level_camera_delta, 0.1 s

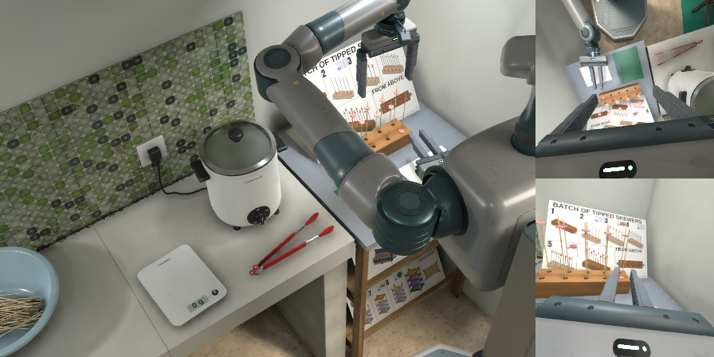R 342 1409 1435, -30 7 95, 95 0 30, 26. L 220 1107 1329, 0 100 0, -91 0 -41, 128. Base. Camera 1518, -6 74 68, 100 8 0

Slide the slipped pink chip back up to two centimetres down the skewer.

R463500488500495500500 L500500500500500500500 B502490484
